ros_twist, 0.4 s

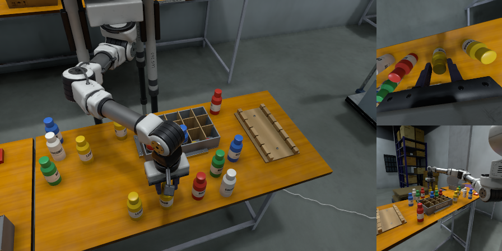R 861 2 108, 0 0 -100, -1 -100 0, 38. Base. Camera 1255 -124 824, -62 28 -73, 34 94 6

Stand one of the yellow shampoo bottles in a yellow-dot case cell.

twist: {linear: {x: 0.000, y: 0.000, z: 0.015}, angular: {x: 0.00, y: 0.00, z: 0.00}}
gripper: {position: 0.022}
cmd_vel: {linear: {x: 0.000, y: 0.000}, angular: {z: 0.000}}
